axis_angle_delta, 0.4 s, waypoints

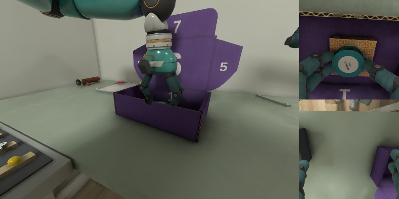R 386 -18 974, -4 17 -98, -41 90 17, 126, tips 0 -75 145, 12 74 147, -12 73 147. L 399 268 837, 10 2 -99, -24 97 0, 45, tips 0 31 145, 12 -31 147, -12 -30 147. Base. Head 46 20. Camera 162 67 962, 65 67 -34, 72 -70 0

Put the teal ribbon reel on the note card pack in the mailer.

right position: 0.1 0.0 0.0; rotation: 0.02 -0.04 -1.00 0.3; thumb: 0.0 0.0 0.0; index: 0.0 0.0 0.0; middle: 0.0 0.0 0.0
left position: 0.0 0.0 0.0; rotation: 0.89 0.45 0.03 0.1; gripper: 5.0; thumb: 0.0 0.3 0.0; index: 0.0 -0.3 0.0; middle: 0.0 -0.3 0.0
base: 0.0 0.0 0.0
head: -0.1 0.0
